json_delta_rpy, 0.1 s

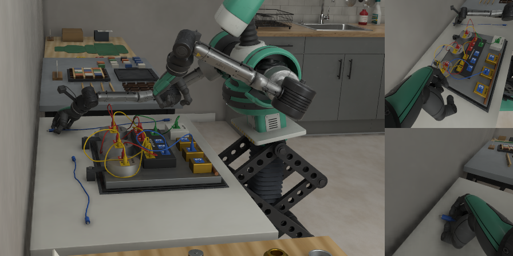R 736 -287 -2, 53 10 -84, 18 -98 0, 11, tips 17 28 106, 17 66 107, 7 44 74, -10 40 66, -21 39 59. L 401 368 261, -42 -13 -90, -73 63 25, 12, tips 17 -28 106, 18 -66 107, 7 -44 74, -10 -40 66, -21 -39 60. Base. Camera 763 1915 680, -24 -93 -29, -97 24 4

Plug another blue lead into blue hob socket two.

{"right": {"position": {"x": -0.6, "y": -0.8, "z": -1.3}}}
